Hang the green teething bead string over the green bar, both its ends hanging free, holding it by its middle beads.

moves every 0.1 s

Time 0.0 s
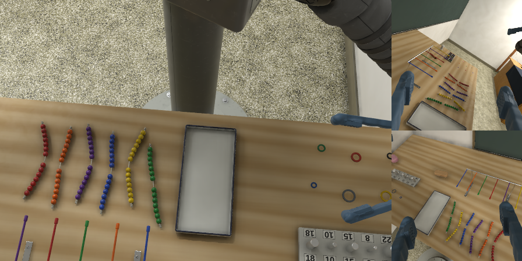C567 R447627346534568435413498451124e359633402 L553649294402521497489465593124e620692358

hold
R504507495502501501500
R510517487505502502500
R517530479508504503500
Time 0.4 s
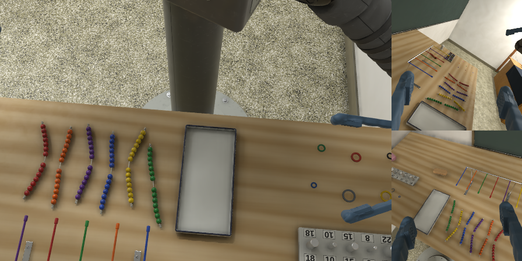C567 R448630343533570437412498453124e360633400 L553649294402521497489465593124e620692358

R523542474511505503500
R526550474512505504500
R527556476513506504500
R527559478513506504500
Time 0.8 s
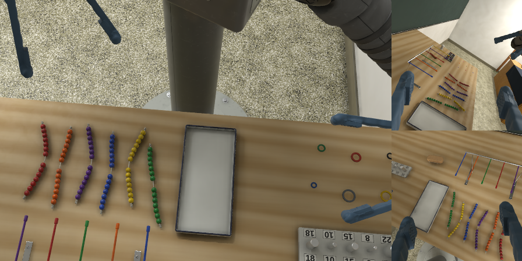C567 R457646335526580445409501458124e366633388 L553649294402521497489465593124e620692358

R526560480513506504482e527513461
R525560479513506505500e529516463
R524560479513506505460
R523561479513506505460
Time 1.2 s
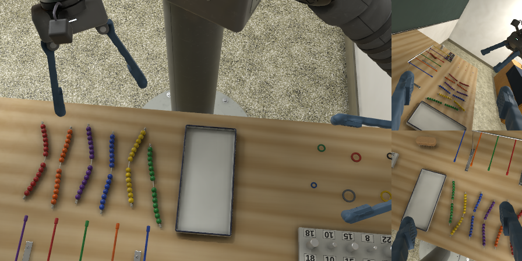C567 R465665328519588457407502464123e375637375 L553649294402521497489465593124e620692358

R522562480514506504460
R521563481514506504460
R520563481513506504460
R519564483513506505460
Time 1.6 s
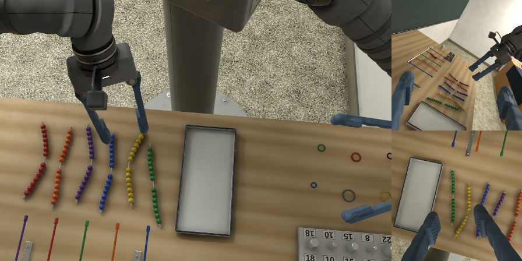C567 R471685321512595470404503471039e385643366 L553649294402521497489465593124e620692358

R518564484513506505478e533528480
R517565485513506504500
R515565486513506504500
R513565488513506504500
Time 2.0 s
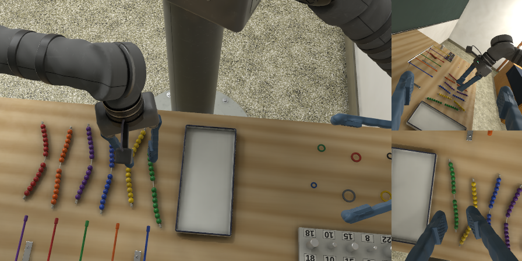C567 R477706317506599485403502478030e396652360 L553649294402521497489465593124e620692358

R512566490513506504500e531524488
R509561493512505504500e527519490
R506552496510505503500
R503537498506503502500
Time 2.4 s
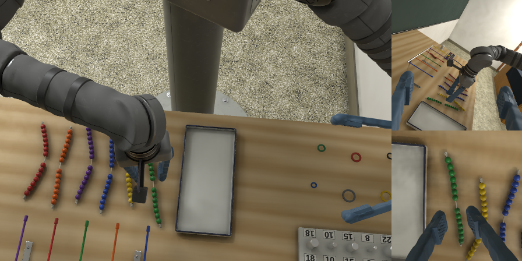C567 R479725314501600498401500484030e405659356 L553649294402521497489465593124e620692358

R501521499503502501500
hold
hold
hold
hold
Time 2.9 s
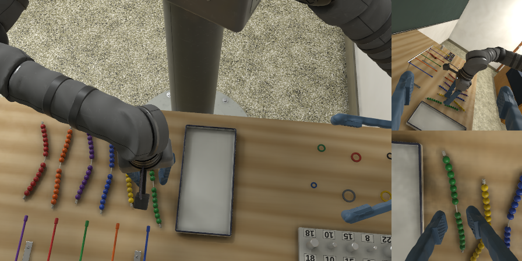C567 R480729314500600500401500485030e407661356 L553649294402521497489465593124e620692358

R500509500
R500518500
R500524500
R500523499
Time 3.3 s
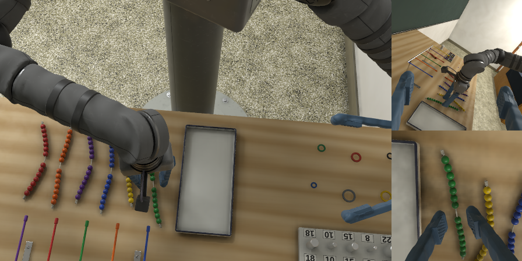C567 R480733314500600500401500485030e408664356 L553649294402521497489465593124e620692358

R500519500
R500513500
hold
hold
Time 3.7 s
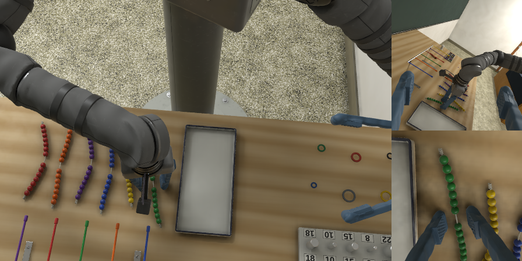C567 R480738314500600500401500485030e408667357 L553649294402521497489465593124e620692358

hold
R500501500500500500470
hold
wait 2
R500501500
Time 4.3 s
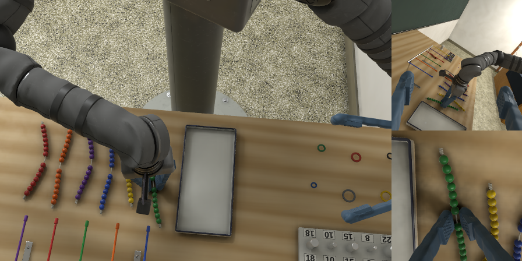C567 R480738314500600500401500485009e408667357 L553649294402521497489465593124e620692358

hold
hold
hold
hold
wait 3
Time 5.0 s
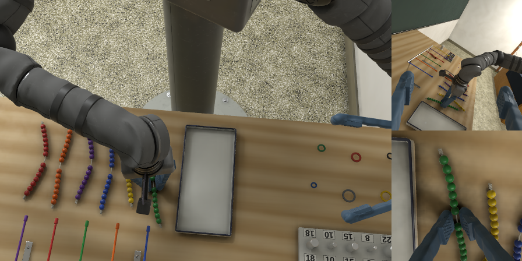C567 R480738314500600500401500485009e408667357 L553649294402521497489465593124e620692358

hold
hold
hold
hold
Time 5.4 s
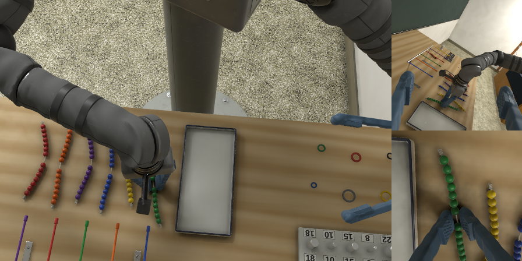C567 R480738314500600500401500485010e408667357 L553649294402521497489465593124e620692358

R500490500
R500478500500499500500
R499460499498496498500
R499449499497493496500
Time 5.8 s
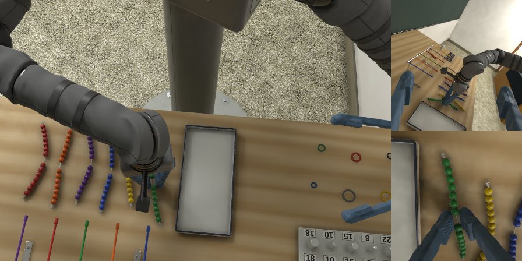C567 R480733314501600499401500483010e407663357 L553649294402521497489465593124e620692358

R498448498494488493500
R497454498492484491500
R495462498491482489500e470493515
R494467497490481489500e469499519
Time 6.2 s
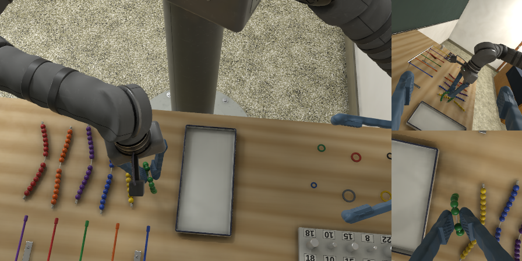C567 R479717313510599492405507468010e399657359 L553649294402521497489465593124e620692358

R493471497490481488500
R491473496490480488500
R488475496490480488500
R485477494489480488500
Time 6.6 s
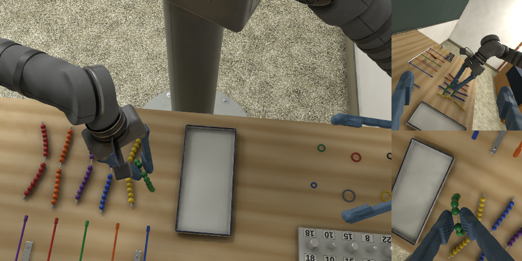C567 R476708312525595485416514447010e389657366 L553649294402521497489465593124e620692358

R482480494489481488500
R480482493489481488500
R478486492489481488500
R477488490489480488500
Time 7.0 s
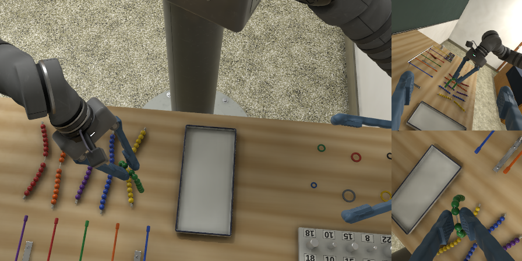C567 R470702310541589481432516429010e380660375 L553649294402521497489465593124e620692358

R476492490489480488500
R475494489489481488500
R475497488489481489500
R476498487489481489500
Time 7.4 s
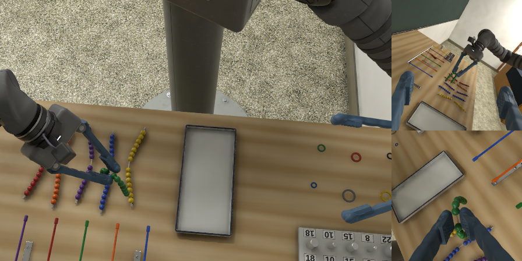C567 R463700307555581481449515415010e374663384 L553649294402521497489465593124e620692358

R477500485489480488500
R478502484489480488500
R480503482489480488500
R483504481489481489500
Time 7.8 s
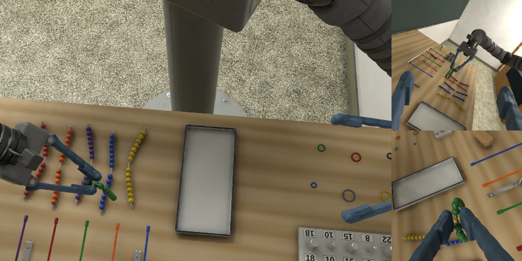C567 R456700303569571486471509405010e374666386 L553649294402521497489465593124e620692358

R488504481490483490500
R492504484492486492500
R496502489
R498501494497496498500
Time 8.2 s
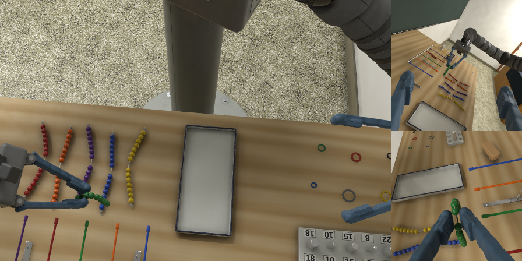C567 R451701297578562493490501400010e378667381 L553649294402521497489465593124e620692358

hold
hold
hold
hold
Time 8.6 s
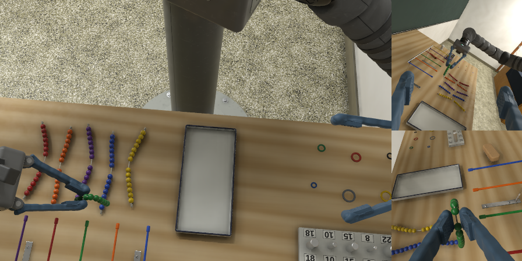C567 R451701296579561493491500400010e378667381 L553649294402521497489465593124e620692358

hold
hold
hold
hold
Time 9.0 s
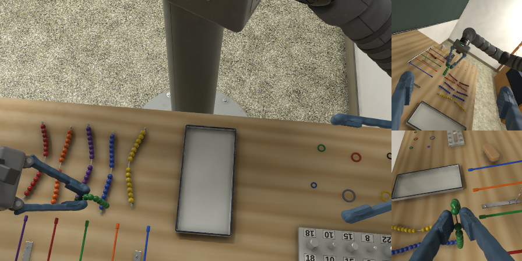C567 R451701296579561493491500400010e378667381 L553649294402521497489465593124e620692358

hold
hold
hold
hold
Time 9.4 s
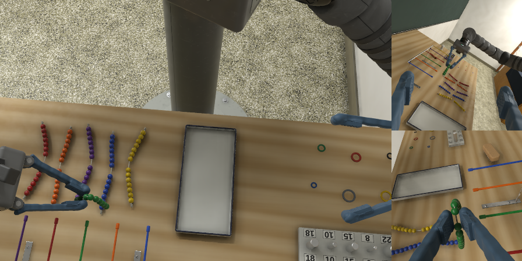C567 R451701296579561493491500400010e378667381 L553649294402521497489465593124e620692358

hold
hold
hold
hold
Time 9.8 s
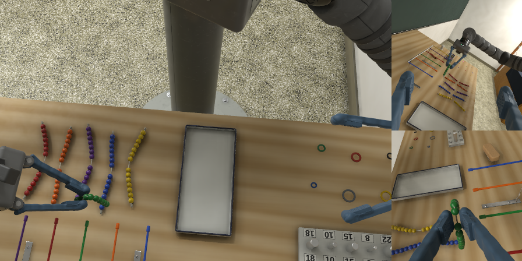C567 R451701296579561493491500400010e378667381 L553649294402521497489465593124e620692358

hold
hold
R500500500500499499500
hold
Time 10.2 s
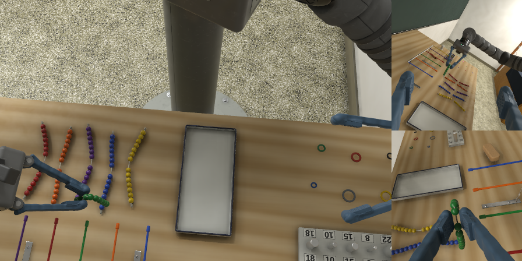C567 R451701296579561493492500400010e378667381 L553649294402521497489465593124e620692358

hold
R500500500500500500500
hold
hold
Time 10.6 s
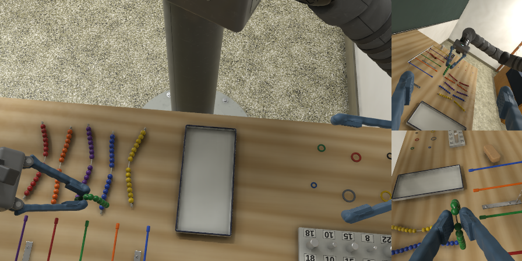C567 R451701296579561494492500400010e378667381 L553649294402521497489465593124e620692358

hold
hold
hold
R499501490
